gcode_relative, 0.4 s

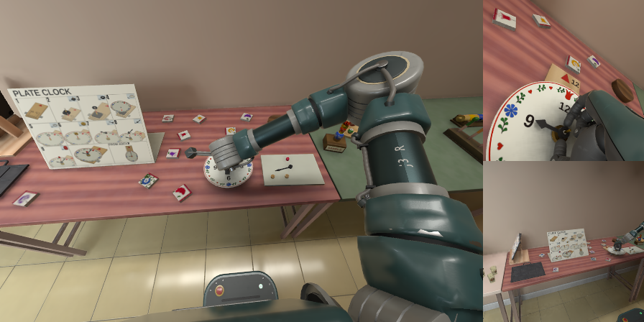R 501 10 41, 0 0 -100, 99 -14 0, 11, tips 18 28 106, 18 65 107, 6 44 68, -10 41 59, -22 39 54. Base. Head -5 52. Camera 129 -8 542, 62 -5 -79, -8 -100 0

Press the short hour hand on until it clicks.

G91 G1 X0.9 Y1.4 Z11.1 A0.0 B0.0 C0.0 S5.5
M100 (thumb) -0.7 4.1 0.0
M100 (index) 0.1 -4.1 0.0
M100 (middle) 0.0 0.6 3.0
M100 (ring) 0.1 -0.8 3.1
M100 (little) 0.3 -0.5 4.8
